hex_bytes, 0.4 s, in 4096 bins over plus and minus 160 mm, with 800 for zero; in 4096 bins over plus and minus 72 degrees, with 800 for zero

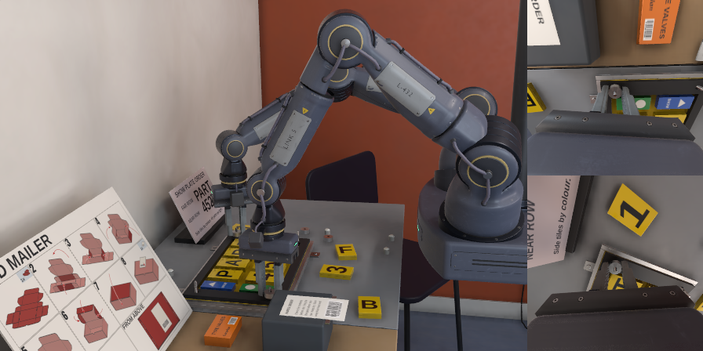R -90 571 1460, 1 100 0, 97 -1 24, 22. L -7 571 1120, 0 100 0, -94 0 34, 24. Base. Camera 1413, -1 28 96, 100 4 0

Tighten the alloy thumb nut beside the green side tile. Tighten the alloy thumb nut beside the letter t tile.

7F98038038067F5D70FFF8018008007FE7F5D6FFFD800800800
